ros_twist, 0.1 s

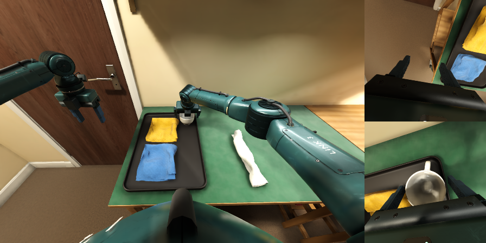R 672 -28 854, 42 -1 -91, -1 -100 0, 110. L 491 360 984, 0 2 -100, -2 -100 -2, 75. Base. Head 0 42. Camera 113 0 1310, 74 0 -67, 0 -100 0

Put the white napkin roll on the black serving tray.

right_twist: {linear: {x: -0.021, y: 0.005, z: 0.092}, angular: {x: 0.00, y: 0.00, z: 0.00}}
right_gripper: {position: 0.110}
left_twist: {linear: {x: 0.000, y: 0.000, z: 0.000}, angular: {x: 0.00, y: 0.00, z: 0.00}}
left_gripper: {position: 0.075}
cmd_vel: {linear: {x: 0.000, y: 0.000}, angular: {z: 0.00}}
head: {pan: 0.00, tilt: 0.00}
